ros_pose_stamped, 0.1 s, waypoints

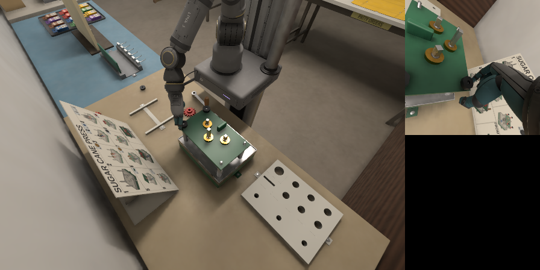R 420 100 174, -1 0 -100, 71 71 0, 27, tips 12 11 104, 12 67 105, 5 36 62. Base. Camera 654 456 718, -38 -40 -83, -71 70 -1
pose: {position: {x: 0.4201, y: 0.1001, z: 0.1736}, orientation: {x: -0.384, y: -0.923, z: 0.001, w: 0.003}}
gripper: {position: 0.0274}
thumb: {thumb_x: 0.0125, thumb_y: 0.0114, thumb_z: 0.1042}
index: {index_x: 0.0121, index_y: 0.0668, index_z: 0.1053}
middle: {middle_x: 0.0055, middle_y: 0.0361, middle_z: 0.0623}
base: {forward: 0.0000, left: 0.0000, turn_left: 0.000}

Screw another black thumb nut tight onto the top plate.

pose: {position: {x: 0.4206, y: 0.1139, z: 0.1744}, orientation: {x: -0.385, y: -0.923, z: 0.001, w: 0.002}}
gripper: {position: 0.0266}
thumb: {thumb_x: 0.0126, thumb_y: 0.0110, thumb_z: 0.1042}
index: {index_x: 0.0127, index_y: 0.0659, index_z: 0.1052}
middle: {middle_x: 0.0055, middle_y: 0.0371, middle_z: 0.0608}
base: {forward: 0.0001, left: -0.0007, turn_left: 0.000}
